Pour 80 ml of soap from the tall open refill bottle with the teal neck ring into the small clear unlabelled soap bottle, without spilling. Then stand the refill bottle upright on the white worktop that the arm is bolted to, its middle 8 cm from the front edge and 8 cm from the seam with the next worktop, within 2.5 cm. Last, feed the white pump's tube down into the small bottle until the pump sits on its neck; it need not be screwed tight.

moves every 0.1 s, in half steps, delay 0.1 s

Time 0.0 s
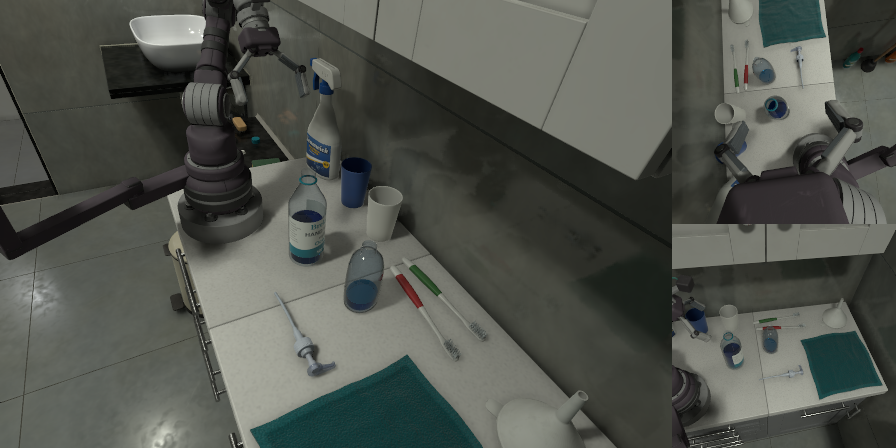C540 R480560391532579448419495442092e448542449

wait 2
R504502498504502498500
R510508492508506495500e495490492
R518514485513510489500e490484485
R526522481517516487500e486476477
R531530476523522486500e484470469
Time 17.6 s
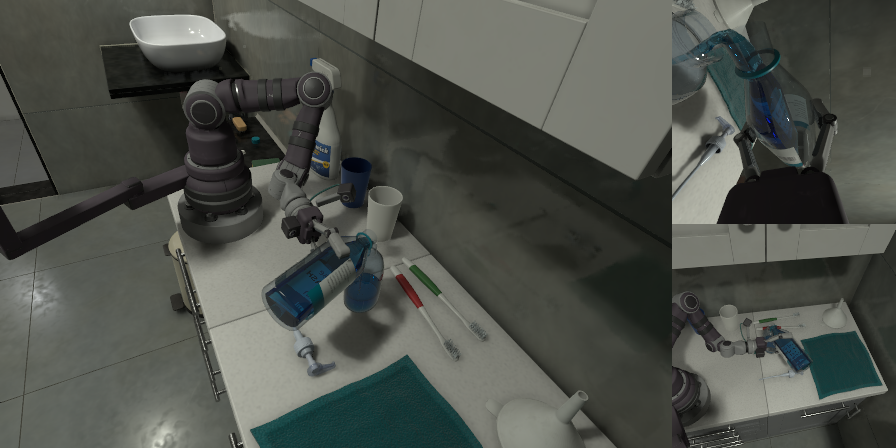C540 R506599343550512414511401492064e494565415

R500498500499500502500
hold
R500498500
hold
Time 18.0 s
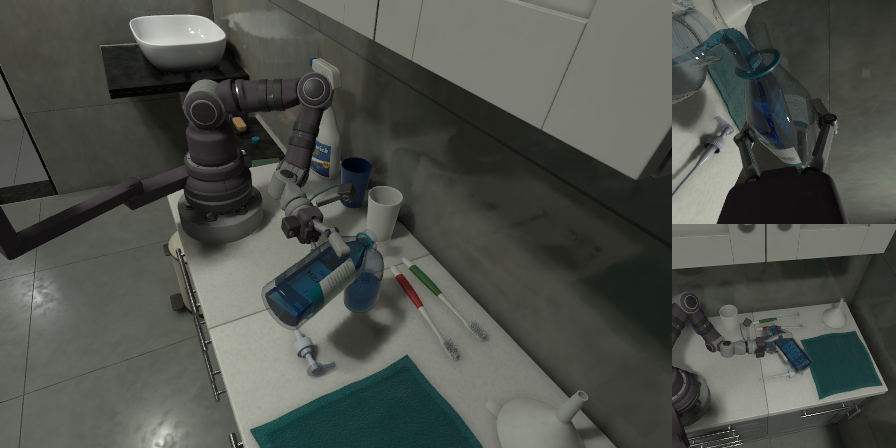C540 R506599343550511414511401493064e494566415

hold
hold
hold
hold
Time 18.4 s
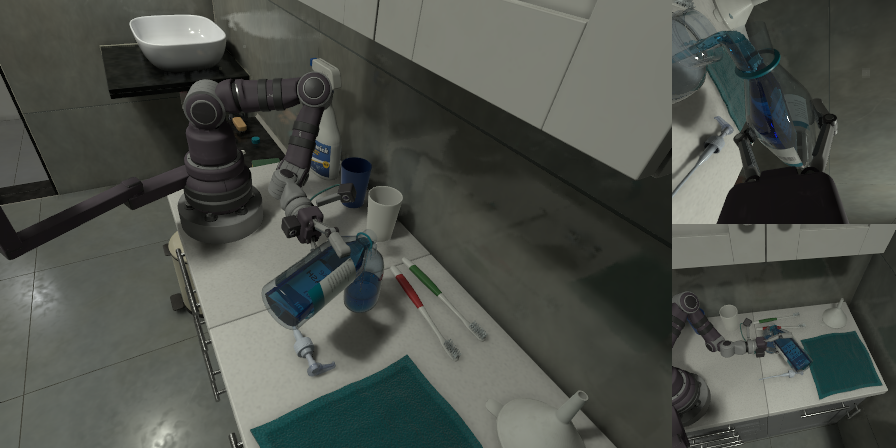C540 R506599343549512414511401493064e494565415

hold
hold
hold
hold
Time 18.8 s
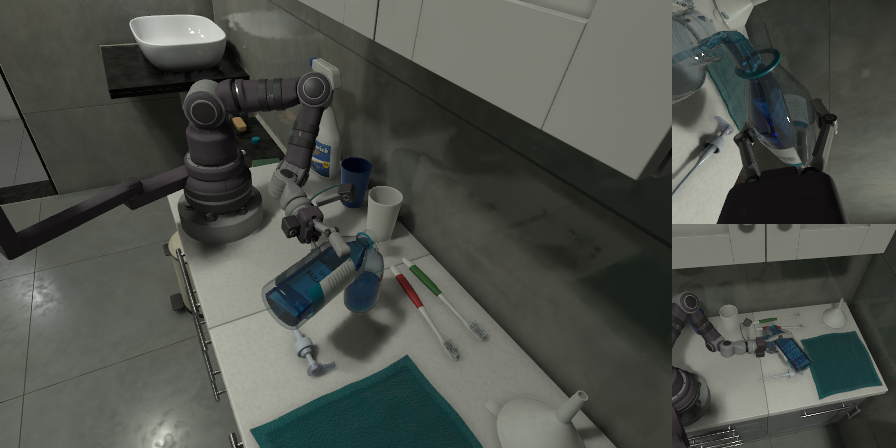C540 R506599343549512414511401493064e494565415

hold
R500498500499500502500
hold
R500496500496500502500
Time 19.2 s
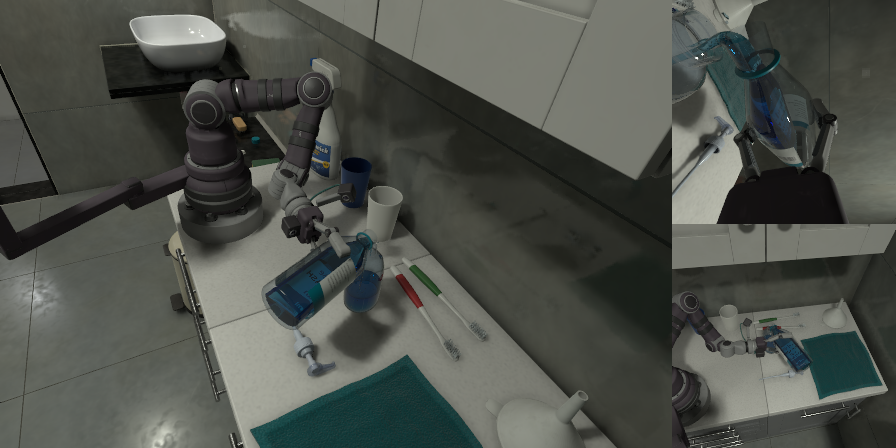C540 R506598343549512414511401493064e494565415

hold
hold
hold
hold
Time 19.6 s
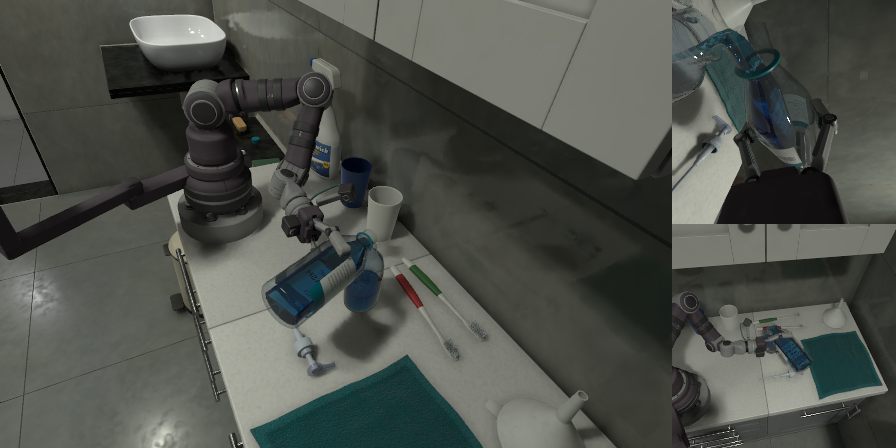C540 R506598343549511414512401495064e494566415

hold
hold
hold
hold
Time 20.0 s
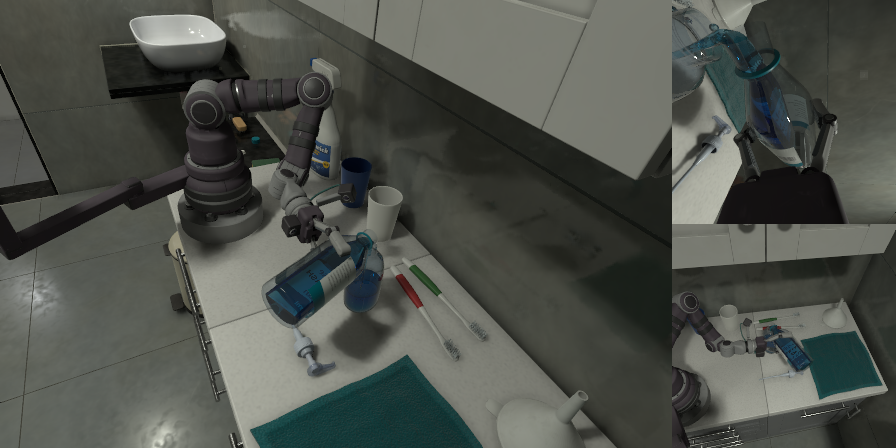C540 R506598343549511414512401495064e494566415

hold
hold
hold
R500500500
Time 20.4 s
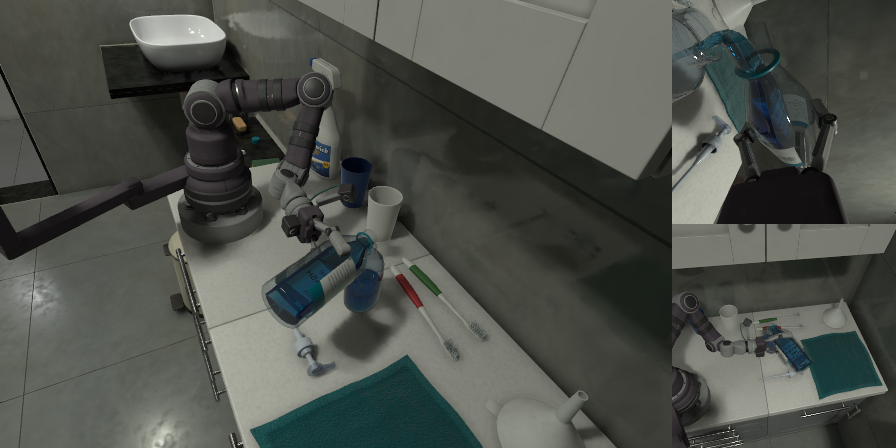C540 R506598343549511414512401495064e494566415

R500504500504500498500
R500508500509500494500
R500514500517500487500
R498520499522500483500
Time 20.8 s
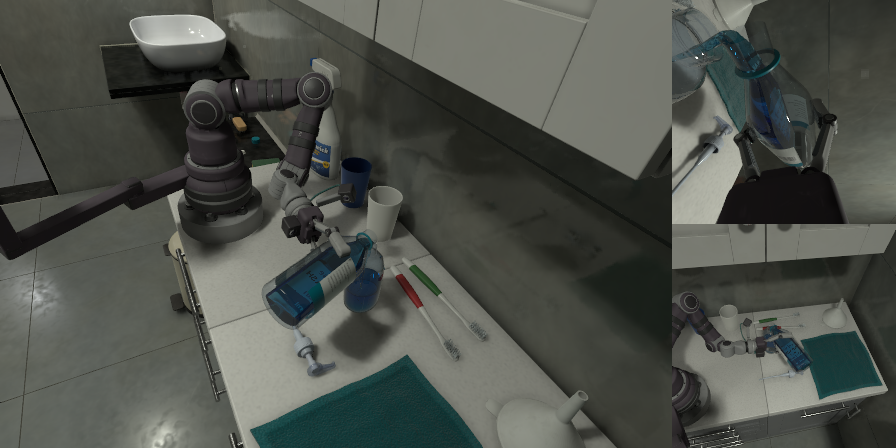C540 R506599343550512414511401493064e494566415

R500520500522500483500
R500518500521500485500
R500514500517500487500
R500510500513500489500
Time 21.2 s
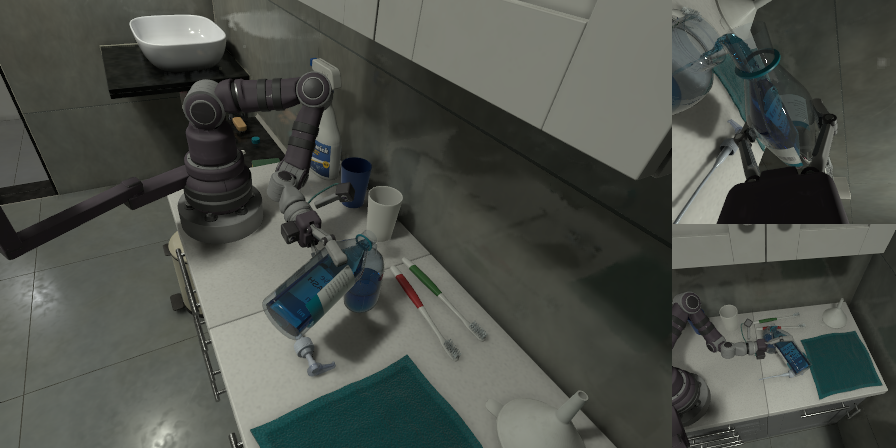C540 R506602343551517415502402482064e494565413

R500506500510500492500
R499504502506500494500
hold
hold
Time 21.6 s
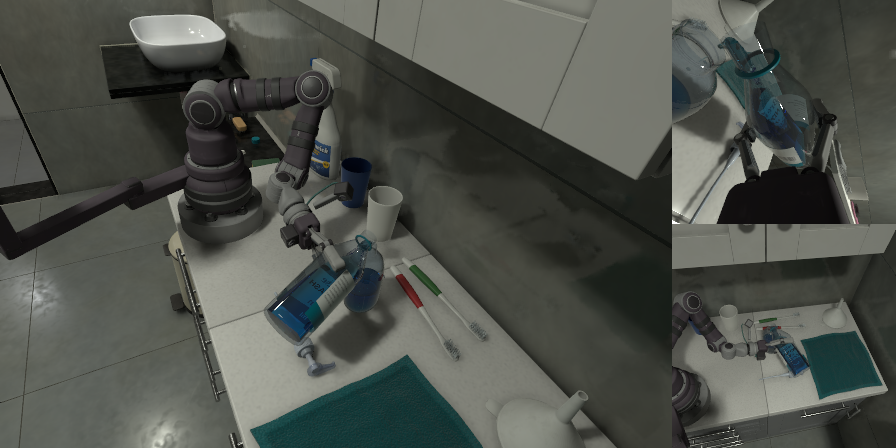C540 R506603343552519417497403476064e493564412

R500500500
R500498500500500500500
hold
R500498500
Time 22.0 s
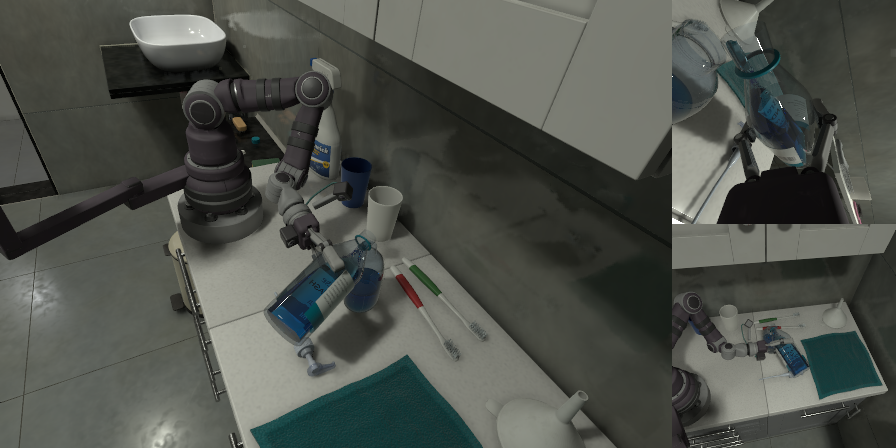C540 R506603343552520417496403475064e493564412

hold
hold
hold
hold
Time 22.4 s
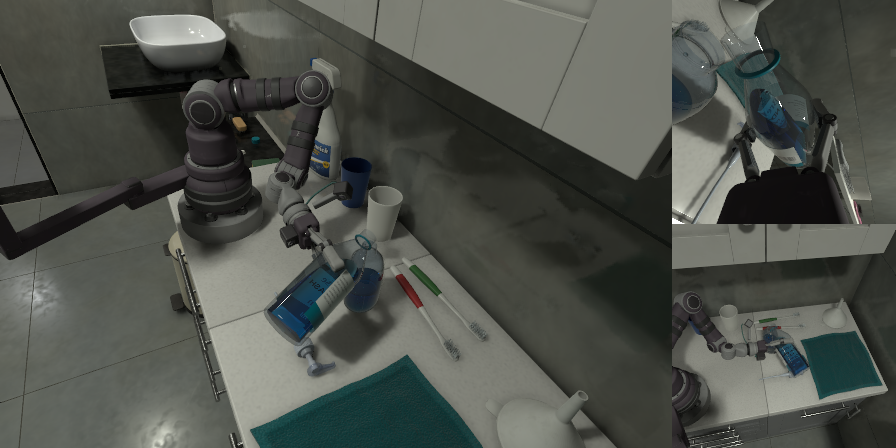C540 R506603343552520417496403475064e493564412

hold
hold
hold
hold
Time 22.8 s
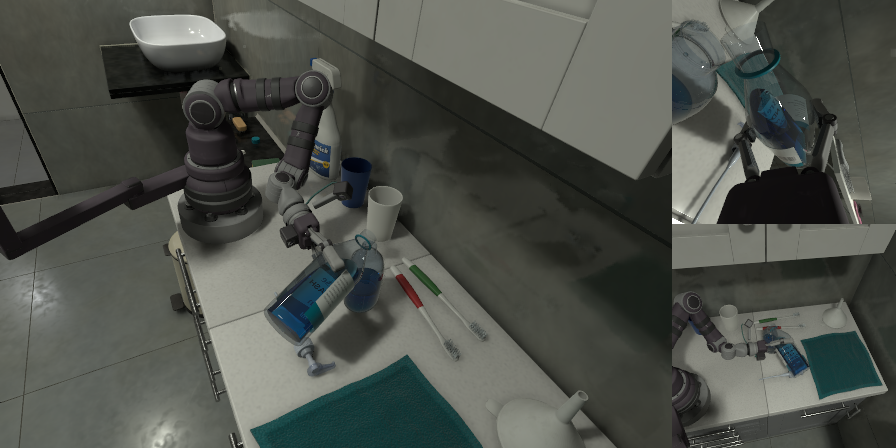C540 R506603343552520417496403475064e493564412

hold
hold
hold
hold
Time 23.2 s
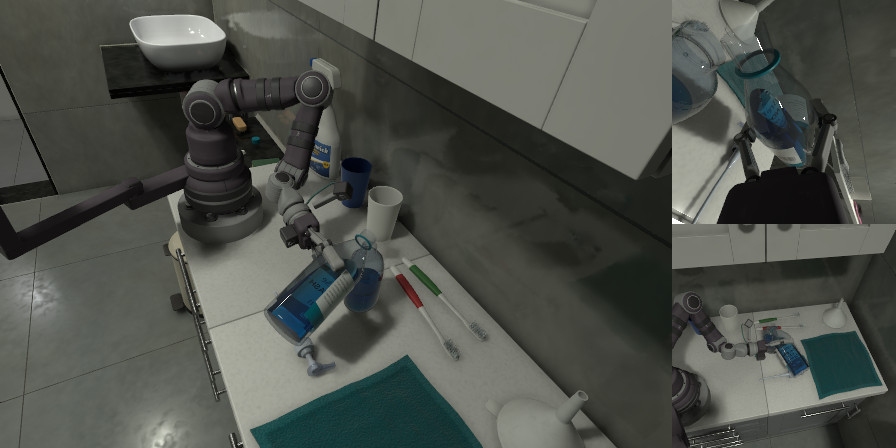C540 R506603343552520417496403475064e493564412

hold
hold
hold
hold
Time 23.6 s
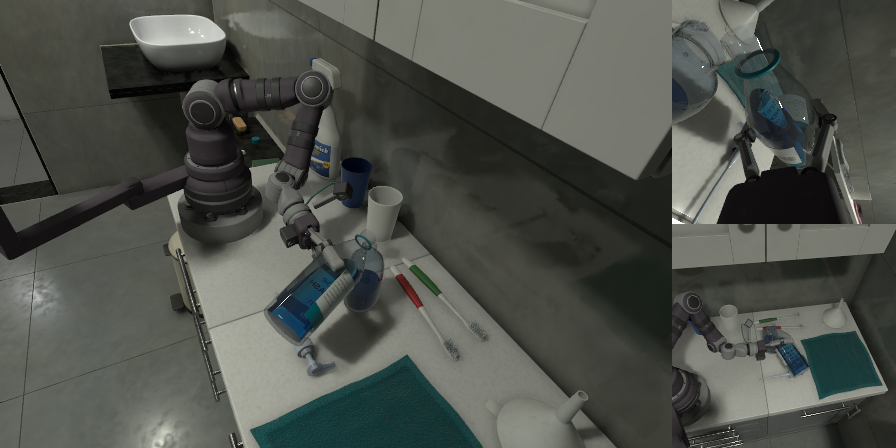C540 R506603343552520417496403475064e493564412

hold
hold
hold
hold
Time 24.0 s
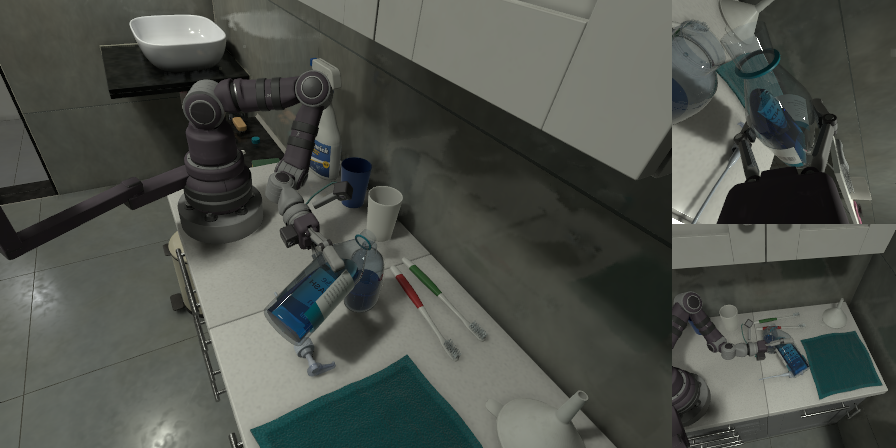C540 R506603343552520417496403475064e493564412

hold
hold
R498500499504502498500
R496500500506504494500
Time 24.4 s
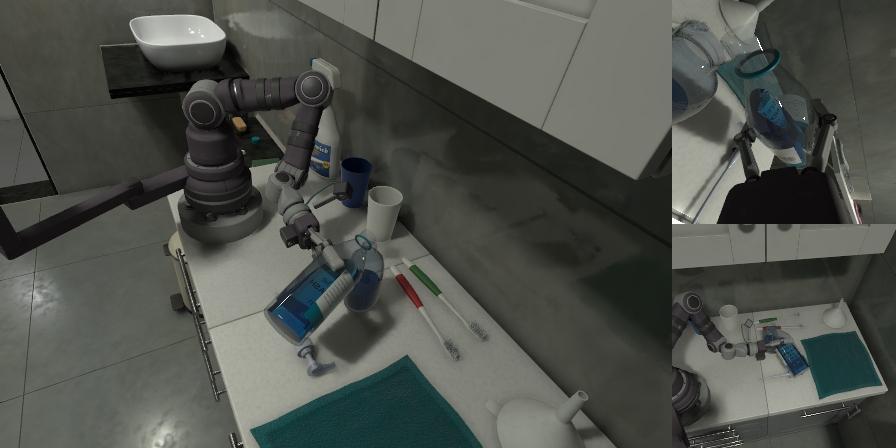C540 R506603343552520417496403475064e493564412

R492502498513506489500
R489502498519508484500
R486502496526512476500
R485502498529514471500
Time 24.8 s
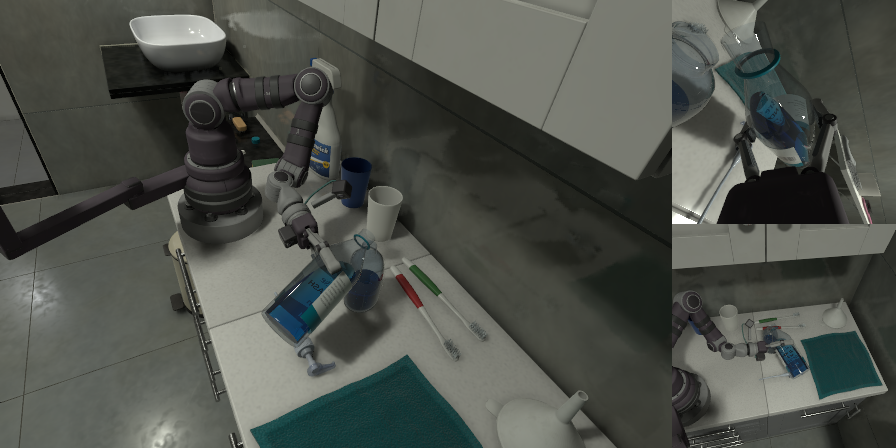C540 R505603343551522417491405469064e493562411

R478502501527520467500
R473502507522524467500
R468500514516530465500
R465498519511534467500
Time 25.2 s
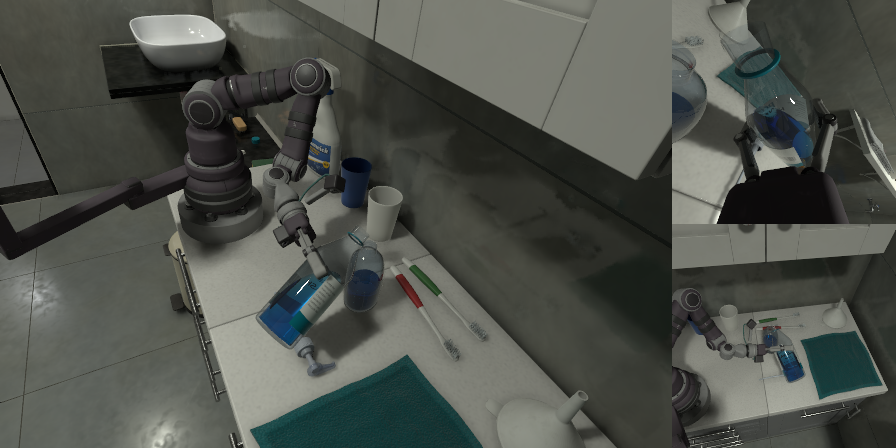C540 R503604343548526416475413458064e492558410

R462494524505536465500
R458494526502538466500
R457494528500540465500
R457494528500542465500
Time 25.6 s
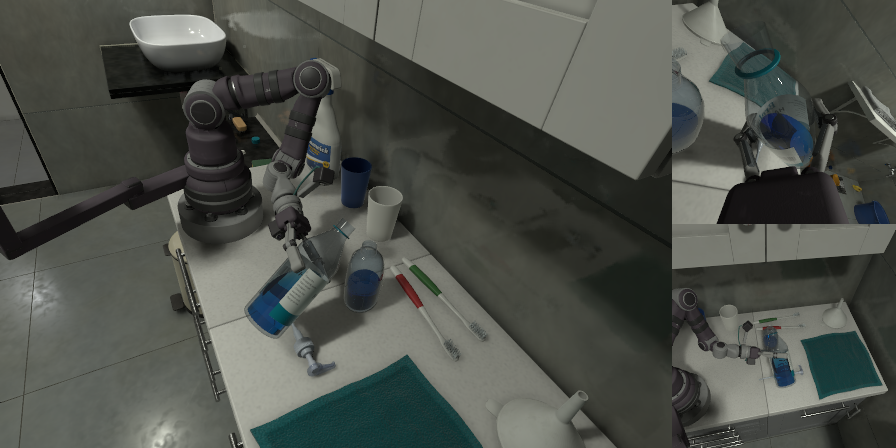C540 R496604346535524409450423460064e493561415

R457494528499542467500
R457494528501542468500
R457496528501542468500
R459496529502542466500
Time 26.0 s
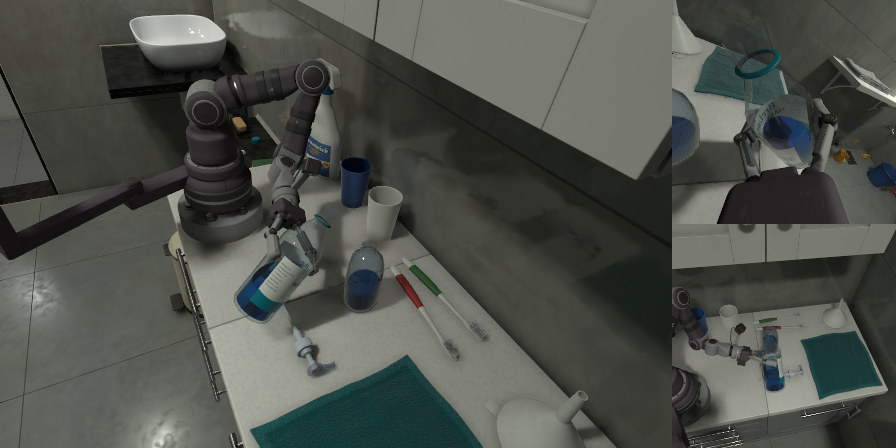C540 R490603351519519404429435474064e492561420

R459496529502542466500
R457496528502542466500
R456496530502540466500
R456498530502540466500
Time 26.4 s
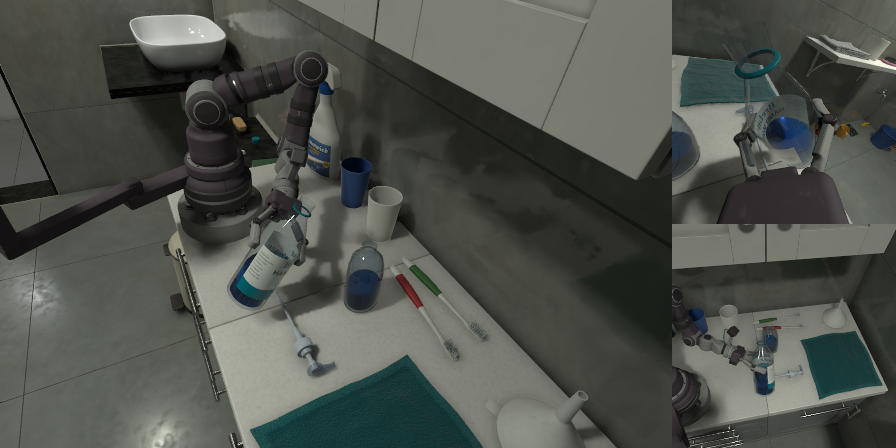C540 R484602355500518402414449490064e491558423

R456498530502542466500
R459498529504542467500
R459498529504542467500
R459498529504542467500
